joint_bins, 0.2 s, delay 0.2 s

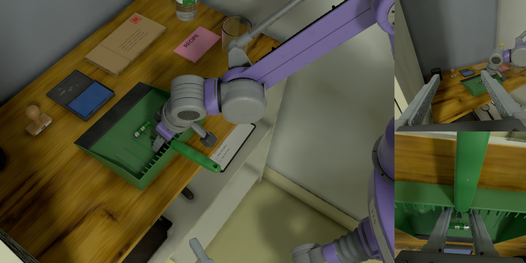R joints 10 21 131 -11 65 38, 466 -319 798, 25 -25 -94, 71 71 0, 31. L joints 14 11 118 89 83 82, 480 64 1077, 35 -93 -7, -94 -35 -1, 80. Torso joints 266. Camera 468 253 1657, -9 -56 -82, -99 15 0

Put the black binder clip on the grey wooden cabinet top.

128 118 115 128 128 128 0 128 128 128 128 128 128 255 128
